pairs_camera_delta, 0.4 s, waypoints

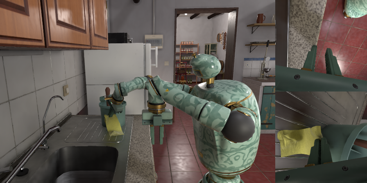R -161 137 1184, -35 71 61, -50 -70 51, 3. L 75 190 771, 3 98 20, 100 -2 -3, 20. Camera 475, -2 -98 -20

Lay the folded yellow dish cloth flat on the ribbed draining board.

R: position x=+33 y=+37 z=-27 rotation rx=+15.6 ry=-1.5 rz=+11.8 grip=-3 | L: position x=+0 y=+0 z=+0
